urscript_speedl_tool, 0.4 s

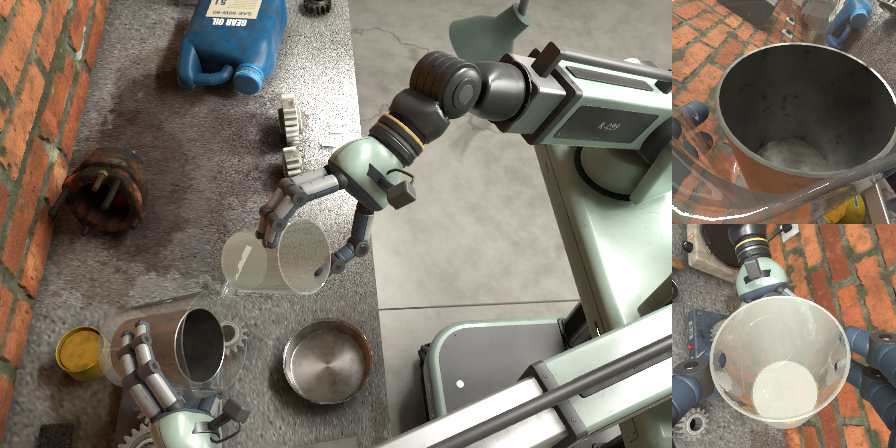R -41 564 329, -66 42 -62, -59 -80 9, 75, tips 0 -49 145, 12 45 146, -12 43 147. L -200 693 265, -34 8 94, 48 87 10, 102, tips 0 62 145, 12 -58 147, -12 -57 147. Camera 996, 0 84 54, 100 0 0

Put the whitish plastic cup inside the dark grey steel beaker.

speedl(in_tool([0.040, -0.080, 0.118, -0.01, 0.29, -0.34]), a=5) # right
rq_move(133) # right
set_thumb([0.000, 0.000, 0.000]) # right
set_index([0.000, 0.000, 0.000]) # right
set_middle([0.000, 0.000, 0.000]) # right
speedl(in_tool([0.000, 0.000, -0.001, 0.00, 0.00, 0.00]), a=5) # left
rq_move(77) # left
set_thumb([0.000, 0.000, 0.000]) # left
set_index([0.000, 0.000, 0.000]) # left
set_middle([0.000, 0.000, 0.000]) # left
